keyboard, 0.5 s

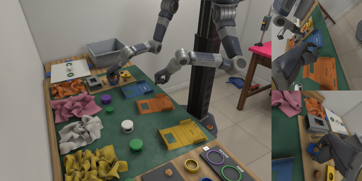R -197 680 1142, 0 100 0, -98 0 22, 21, tips 15 22 124, 15 72 125, 6 44 71, -10 40 63, -21 40 56. L 115 631 952, -15 96 -22, 66 -7 -75, 0, tips 33 -78 95, 29 -110 121, 5 -40 64, -10 -37 59, -22 -38 54. Base. Camera 1523, -4 56 83, 100 6 0

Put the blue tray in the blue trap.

R> r9 x15 middle 0 0 -5 ring 0 1 -4 little -1 1 -3
